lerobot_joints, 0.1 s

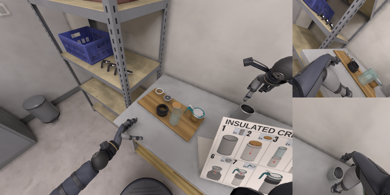R joints 128 87 -126 109 -123 78 -107, 483 -525 229, 0 0 -100, 68 -74 0, 87, tips 15 -4 125, 24 98 126, 6 98 125, -10 40 66, -21 39 60. L joints -11 33 -36 115 -33 -7 135, 410 28 59, 25 -95 -19, -97 -26 0, 96, tips 15 9 124, 21 -103 125, 4 -103 125, -12 -104 122, -28 -102 103. Torso joints 757. Camera 129 -5 617, 67 -3 -74, -5 -100 0
{"right_j1.pos": 127.9, "right_j2.pos": 86.6, "right_j3.pos": -126.4, "right_j4.pos": 108.9, "right_j5.pos": -122.6, "right_j6.pos": 78.1, "right_j7.pos": -107.3, "right_grip.pos": 91, "right_thumb_x.pos": 15.0, "right_thumb_y.pos": -4.1, "right_thumb_z.pos": 124.6, "right_index_x.pos": 23.8, "right_index_y.pos": 98.0, "right_index_z.pos": 125.7, "right_middle_x.pos": 6.1, "right_middle_y.pos": 98.0, "right_middle_z.pos": 125.5, "right_ring_x.pos": -9.8, "right_ring_y.pos": 40.2, "right_ring_z.pos": 65.8, "right_little_x.pos": -21.5, "right_little_y.pos": 39.3, "right_little_z.pos": 59.6, "left_j1.pos": -11.5, "left_j2.pos": 32.8, "left_j3.pos": -36.2, "left_j4.pos": 115.1, "left_j5.pos": -33.1, "left_j6.pos": -6.8, "left_j7.pos": 135.3, "left_grip.pos": 100, "left_thumb_x.pos": 15.1, "left_thumb_y.pos": 9.3, "left_thumb_z.pos": 123.6, "left_index_x.pos": 21.1, "left_index_y.pos": -103.0, "left_index_z.pos": 125.1, "left_middle_x.pos": 4.0, "left_middle_y.pos": -103.0, "left_middle_z.pos": 125.2, "left_ring_x.pos": -12.5, "left_ring_y.pos": -103.9, "left_ring_z.pos": 121.6, "left_little_x.pos": -28.1, "left_little_y.pos": -102.3, "left_little_z.pos": 103.2, "t1.pos": 756.7}

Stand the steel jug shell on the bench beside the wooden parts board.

{"right_j1.pos": 123.2, "right_j2.pos": 86.6, "right_j3.pos": -128.3, "right_j4.pos": 104.1, "right_j5.pos": -126.0, "right_j6.pos": 75.9, "right_j7.pos": -99.6, "right_grip.pos": 91, "right_thumb_x.pos": 15.2, "right_thumb_y.pos": -4.4, "right_thumb_z.pos": 125.0, "right_index_x.pos": 23.9, "right_index_y.pos": 98.1, "right_index_z.pos": 125.7, "right_middle_x.pos": 6.0, "right_middle_y.pos": 98.2, "right_middle_z.pos": 125.5, "right_ring_x.pos": -9.9, "right_ring_y.pos": 40.1, "right_ring_z.pos": 65.8, "right_little_x.pos": -21.2, "right_little_y.pos": 39.3, "right_little_z.pos": 60.2, "left_j1.pos": -11.2, "left_j2.pos": 32.9, "left_j3.pos": -36.4, "left_j4.pos": 115.1, "left_j5.pos": -33.0, "left_j6.pos": -7.1, "left_j7.pos": 135.2, "left_grip.pos": 100, "left_thumb_x.pos": 15.1, "left_thumb_y.pos": 9.5, "left_thumb_z.pos": 123.4, "left_index_x.pos": 21.1, "left_index_y.pos": -102.3, "left_index_z.pos": 125.4, "left_middle_x.pos": 4.0, "left_middle_y.pos": -102.8, "left_middle_z.pos": 125.3, "left_ring_x.pos": -12.5, "left_ring_y.pos": -103.9, "left_ring_z.pos": 121.5, "left_little_x.pos": -28.1, "left_little_y.pos": -102.4, "left_little_z.pos": 103.2, "t1.pos": 756.7}
